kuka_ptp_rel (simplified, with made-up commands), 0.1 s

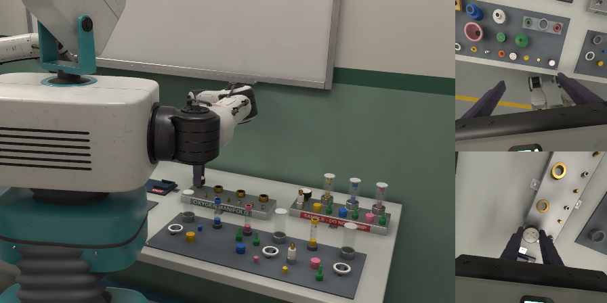R joints 88 15 -105 46 -81 78 -56, 619 -169 815, 0 0 -100, -100 6 0, 39. L joints 104 40 -83 117 -73 99 -101, 366 141 1008, 0 0 -100, 0 -100 0, 128. Torso joints 325. Base. Camera -821 -373 1435, 94 8 -34, 9 -100 3

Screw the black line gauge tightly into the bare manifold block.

R: PTP_REL {A1 0.17, A2 0.12, A3 -0.32, A4 0.45, A5 0.05, A6 -0.25, A7 12.09}
R: GRIP(33.8)
